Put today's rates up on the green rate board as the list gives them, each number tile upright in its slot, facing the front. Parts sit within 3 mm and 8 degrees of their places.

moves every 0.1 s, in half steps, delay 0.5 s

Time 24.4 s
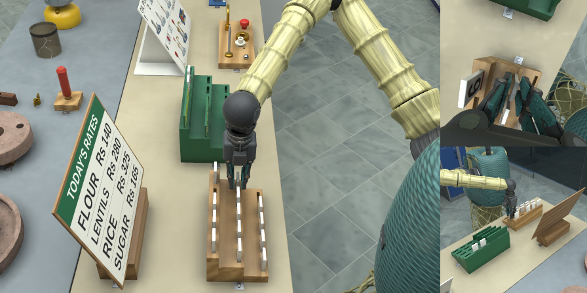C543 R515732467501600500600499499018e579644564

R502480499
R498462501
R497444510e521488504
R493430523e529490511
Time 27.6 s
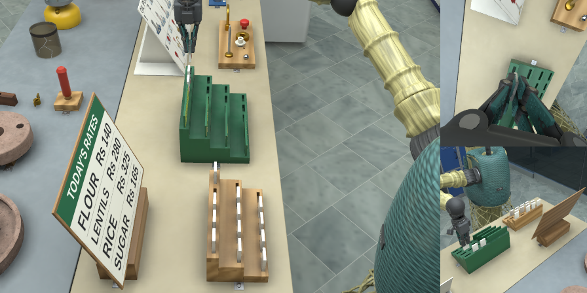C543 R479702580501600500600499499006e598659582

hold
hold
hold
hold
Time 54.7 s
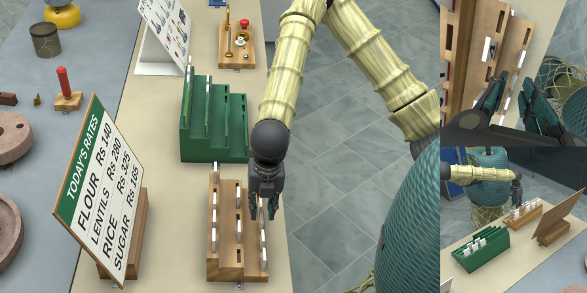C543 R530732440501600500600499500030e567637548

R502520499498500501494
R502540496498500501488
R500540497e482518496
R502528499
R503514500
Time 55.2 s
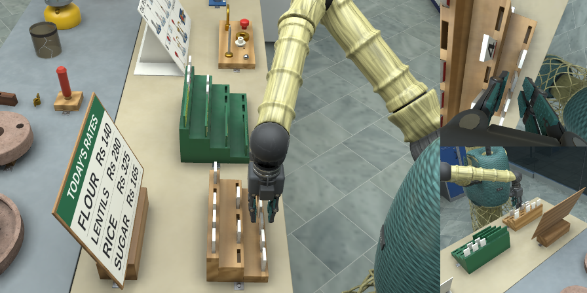C543 R530732440501600500600499500030e567638549

hold
hold
R499500498500500500482
hold
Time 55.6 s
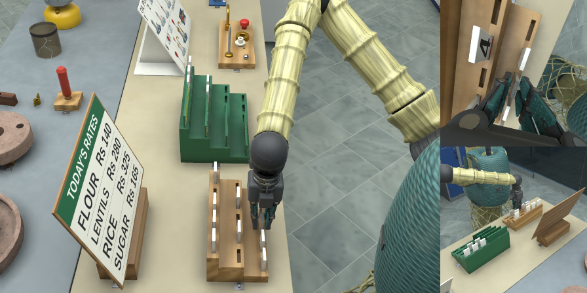C543 R530740440500600499600500500018e564641548

hold
hold
R500496500
R500480500
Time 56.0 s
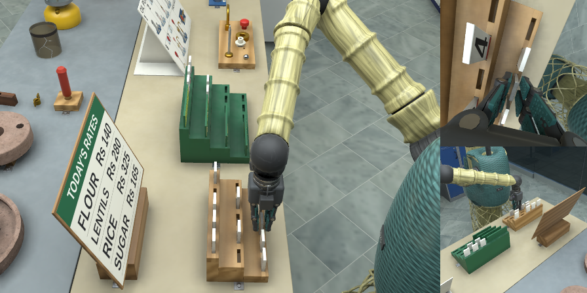C543 R530741440500600499600500500006e564641548

R500462500
R501442502e522482506
R499426506e529480511
R495416519e541480521
R489412539e550486532
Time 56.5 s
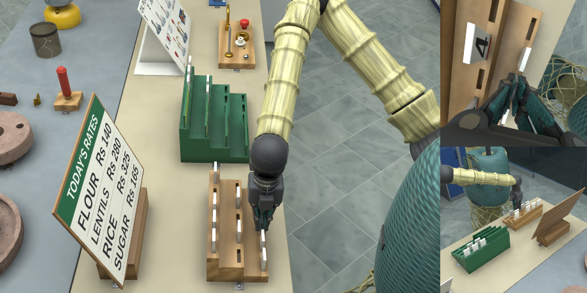C543 R530740440500600499600500500006e564640548

R485426562e555500546
R479444581e556512553
R477464591e554524557
R475476595e551528554
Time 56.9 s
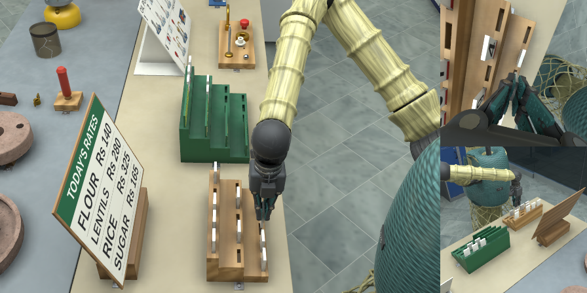C543 R530726441500600499600500500006e572635551

R473482599e550532552
R474484601e549532548
R474486601e547532545
R474488601e543532540
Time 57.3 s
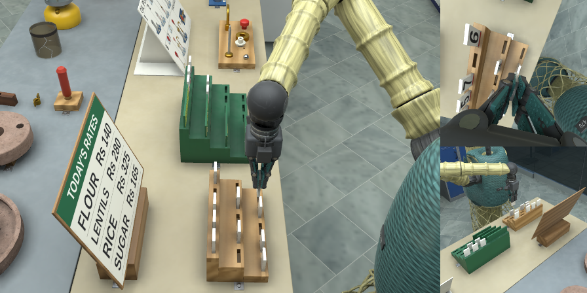C543 R526711456500600498600500500006e584638563

R474488601e541530534
R472486602e538528529
R473486599503500500500e534528527
R473486599e530526522
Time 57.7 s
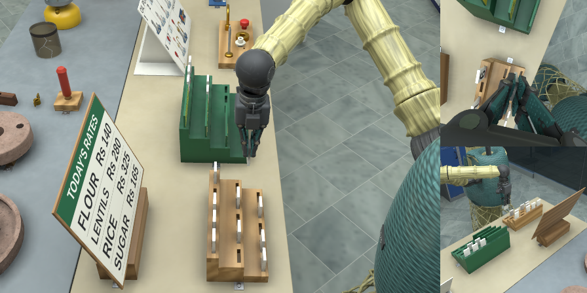C543 R520707478500600498600500500006e596645575

R474486601e529524521
R474486601e526520518
R473488599e521518514
R471486600e517518512
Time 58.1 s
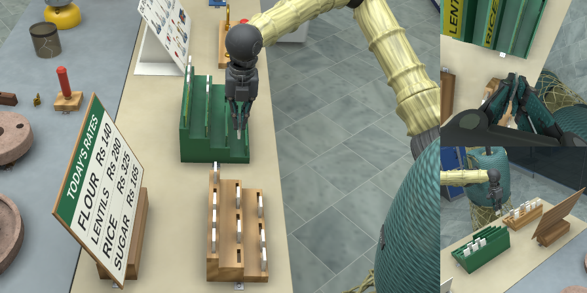C543 R513703503500600498600500500006e605652582

R473486599e513514510
R474486601e509512508
R474488601e505510506
R473488599e502508503
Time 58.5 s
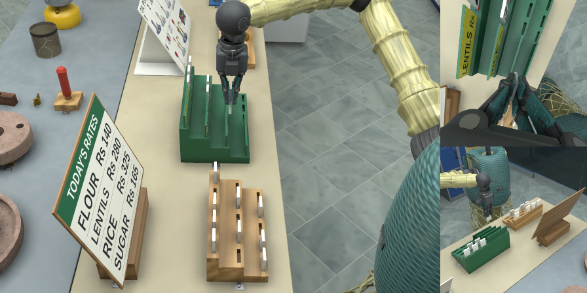C543 R509700523500600498600500500006e611657586

R473490599e500508503
R473498599e494508502
R475520595e494516505
R476544584
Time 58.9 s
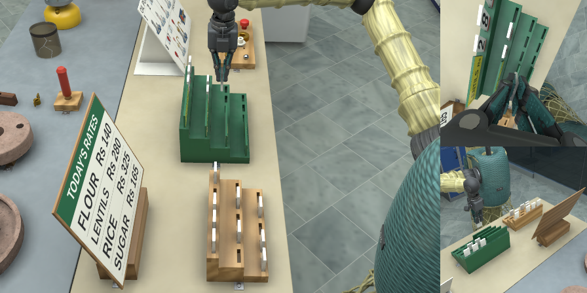C543 R502696548500600499600500500006e613660588

R482564562
R489572539
R495566516
R496552505
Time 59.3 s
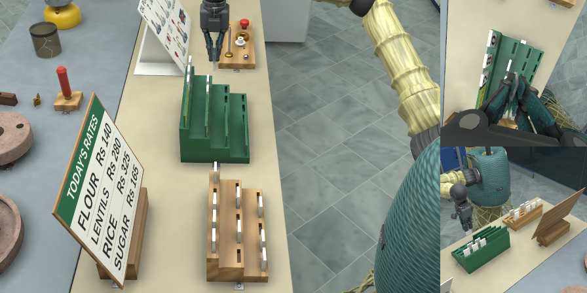C543 R497695567500600499600500500006e612663589

R498536501
R500522500e501514504
R502510499
hold
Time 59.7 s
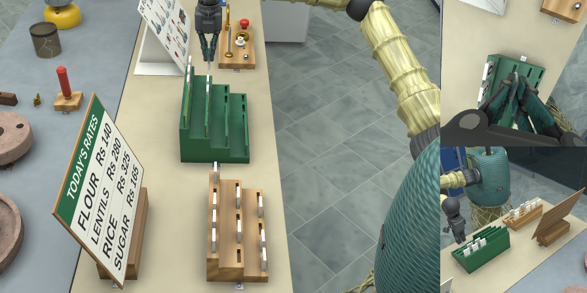C543 R494709579501600499600499500006e612668591

hold
hold
hold
R500506500
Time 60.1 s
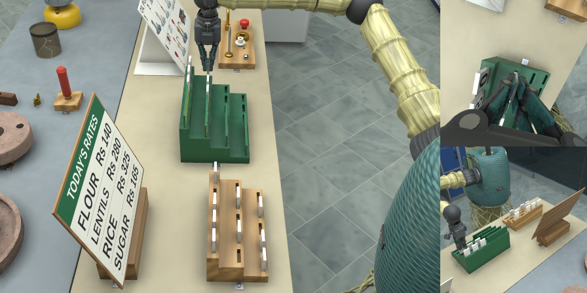C543 R493717580500600500600500500006e613670592

R502514499502500499500
R500520497
R500522497
R499520498
R499516498
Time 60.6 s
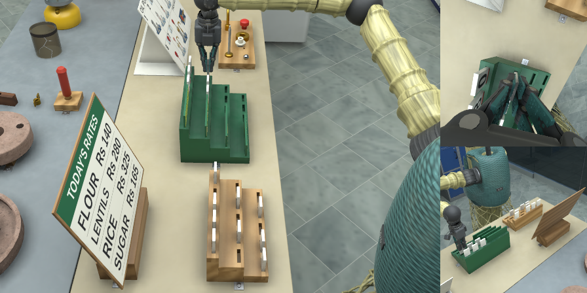C543 R494718580500600500600500500006e613670592

R502508499
hold
hold
R499500498
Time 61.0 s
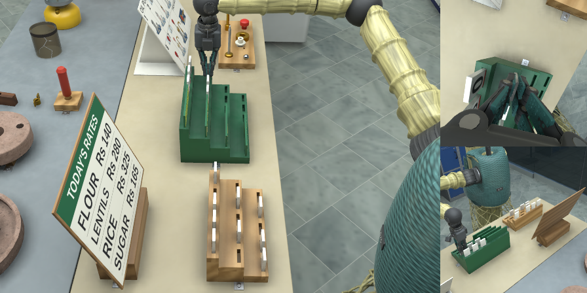C543 R493722580501600500600499500006e613671592

R499500498500500500524
hold
hold
hold
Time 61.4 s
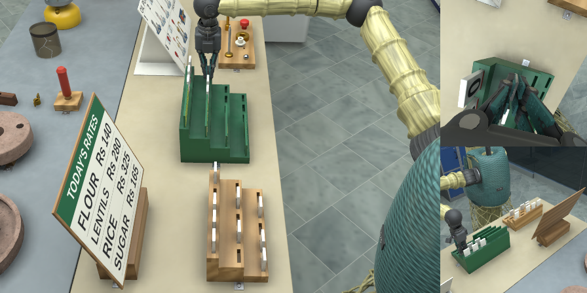C543 R494723580500600500600500500006e613672592

R499496498
R500480500
R500460497
R502438493e498482494
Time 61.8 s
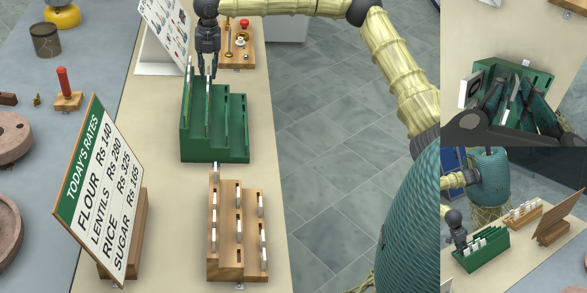C543 R494723580500600500600500500030e613672592

R505428484e495482494
R513442455
R523468425
R527492406
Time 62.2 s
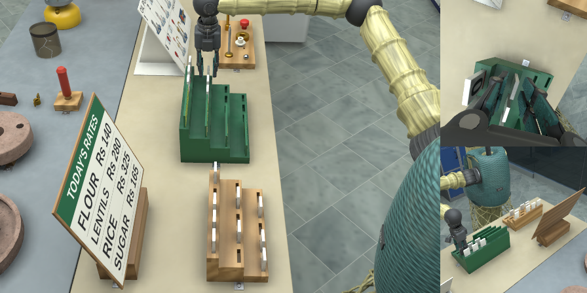C543 R494717580500600500600500500030e613670592

R529510400e506498501
R529518397e500502500
R529518397e496496498
R529516397e492494496
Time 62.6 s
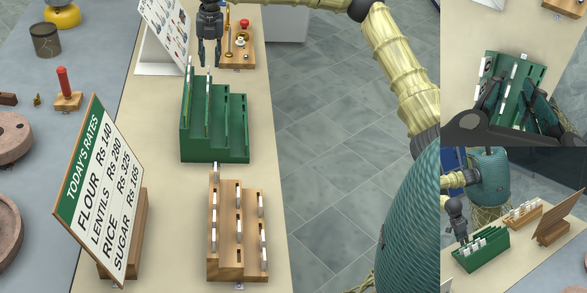C543 R496707570500600500600500500030e614666591

R529516397
R529520397
R528518395
R529518397e475486487
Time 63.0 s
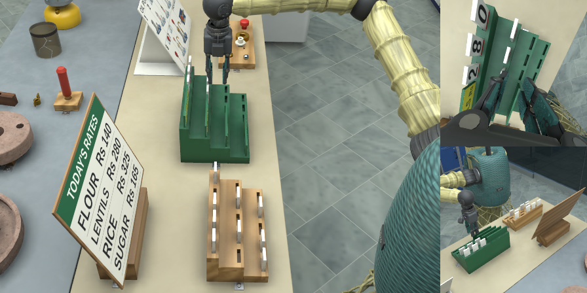C543 R503710545500600501600500500030e614665591

R531518396e469490486
R531520396
R528518395
R528518395
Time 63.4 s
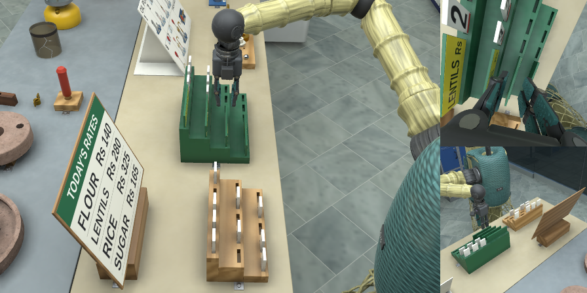C543 R510714523500600501600500500030e611662588

R529518397e455476471
R529518397497500500500e451478469
R529518397e448474462
R529518397e444472457
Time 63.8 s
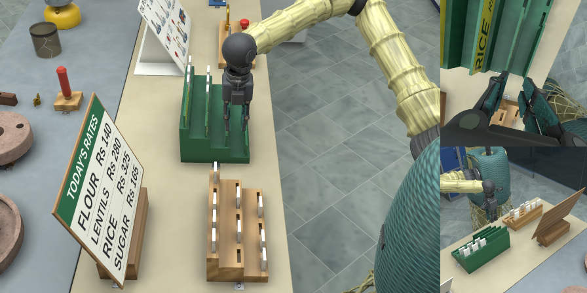C543 R516718503500600501600500500030e604657584

R529520397e441472452
R527524406e443474453
R522526417e449478453
R518526435e456488463
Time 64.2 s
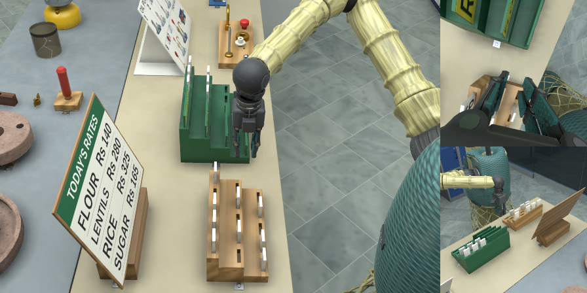C543 R522722480500600500600500499030e593651576

R512526453
R506524475
R503520490
R502510496
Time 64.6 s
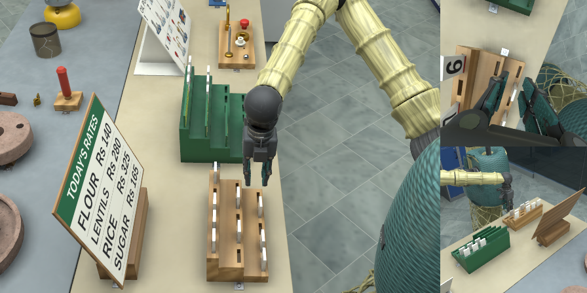C543 R528727460500600500600500499030e580644565

R500504497
hold
hold
R500520500500500500494
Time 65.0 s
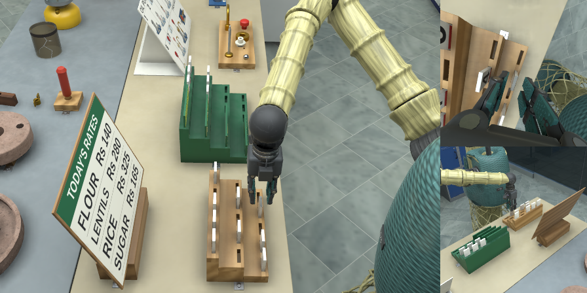C543 R530732454501600500600499500030e575644561

R500540500500500500488
R500538500e487520503
R502526499
R502514499
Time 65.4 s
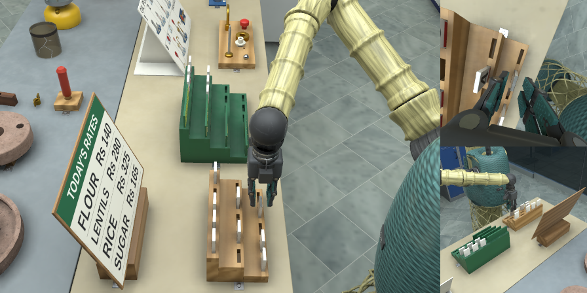C543 R530732453501600499600499500030e575644561

hold
hold
R500498500500500500482
hold
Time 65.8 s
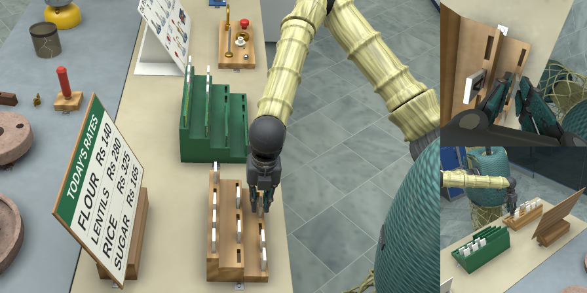C543 R530740453501600499600499500018e572648561

hold
hold
R502498499
R502482499
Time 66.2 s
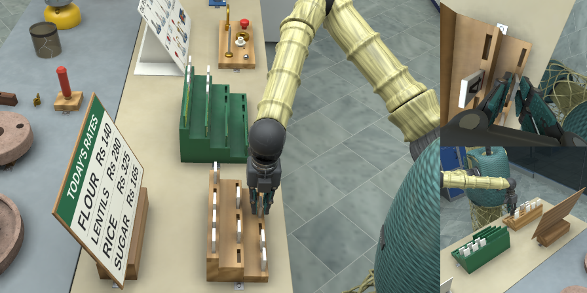C543 R530741453501600499600499500016e572648561

R500462500
R497444510e527486512
R495434524e537490522
R489434549
R485442572
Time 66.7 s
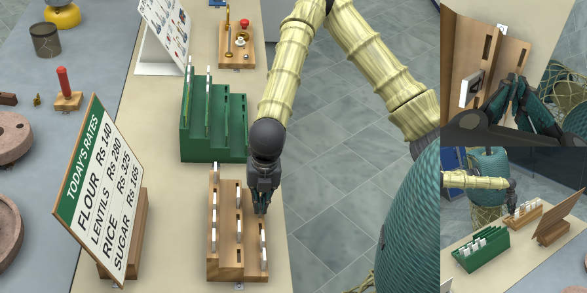C543 R530739453501600499600499500006e572647561

R481454587e565518551
R479468594e559528551
R479476597e557532547
R479478597
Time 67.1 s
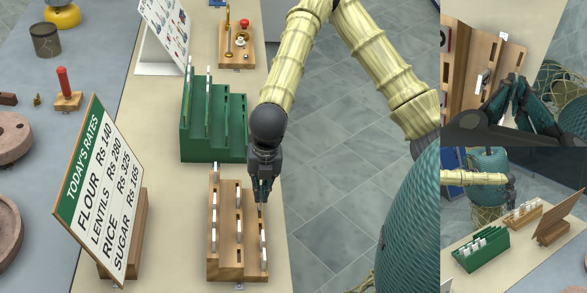C543 R529727457500600499600500500006e581644565

R479478597
R479478597
R479480597e543530530
R479478597e538532526
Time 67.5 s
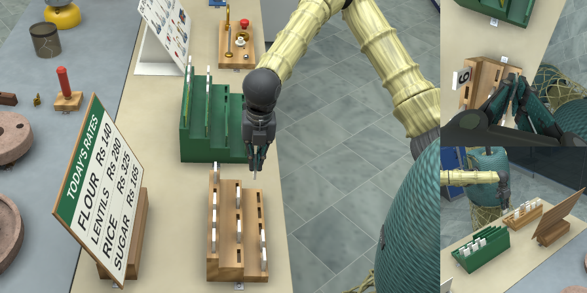C543 R524717480501600498600499500006e595650577

R477478598e537524522
R479480597e533520517
R479478597e529520515
R479478597e525518513
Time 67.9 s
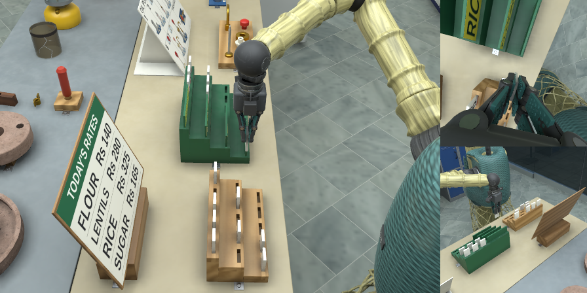C543 R520713499501600498600499500006e607656585

R477478598e520514510
R477484595e516514508
R480510589e512520509
R483540576e511526511
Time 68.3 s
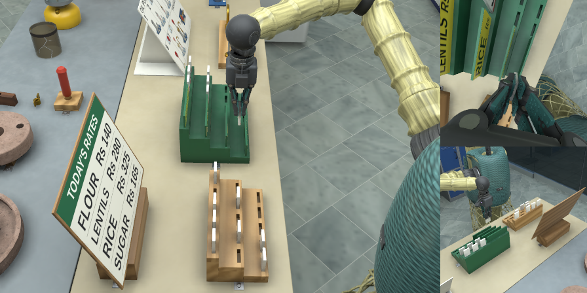C543 R516708521501600499600499500006e615662590

R486564551503500500500e509528511
R492572526e505528509
R497566510503500500500e503524508
R500552503e502518506
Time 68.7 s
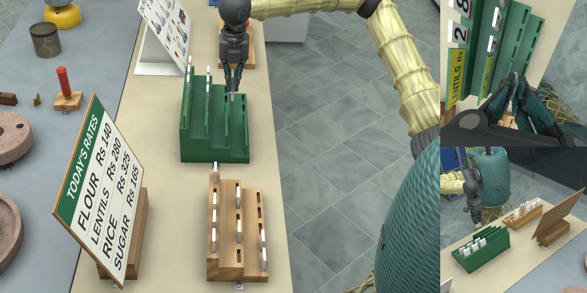C543 R511704542501600499600499500006e619666592

R500536500
R499522498
R500510497
hold
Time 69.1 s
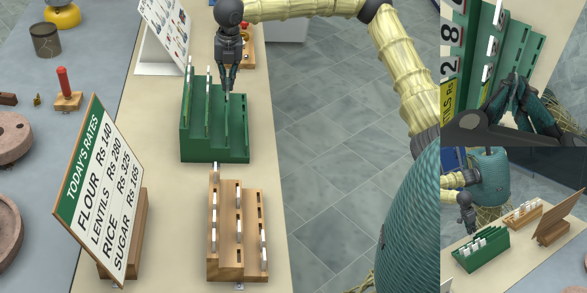C543 R509718552501600500600499500006e621672594

hold
hold
R499506498
R499514498
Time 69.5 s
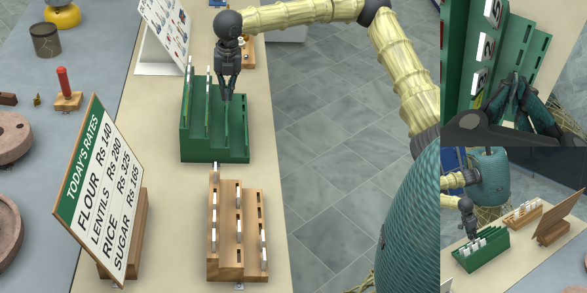C543 R509725553501600500600499499006e621674595

R499520498
R499522498
R499520498
R499514498
hold
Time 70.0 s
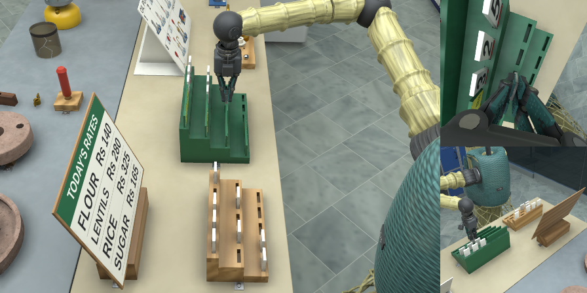C543 R509727553501600500600499500006e621674595

hold
R502502499500500500524
hold
hold
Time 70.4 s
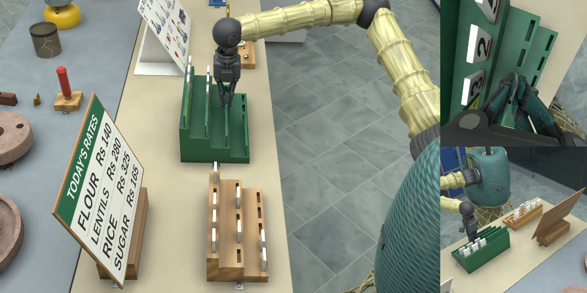C543 R508731553501600500600499500006e620675595

R499498498
R499494498
R499480498
R500462497
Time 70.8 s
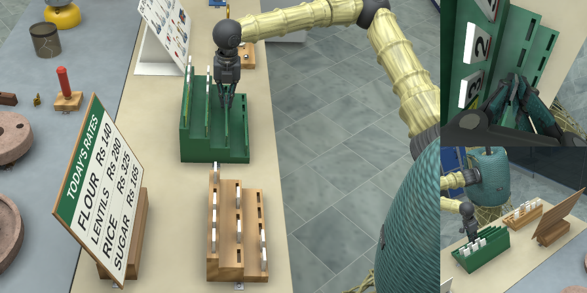C543 R508732553501600500600499499026e621675595

R501442494e499486496
R503430488e495482494
R503426465e490472490
R504432439e481464485
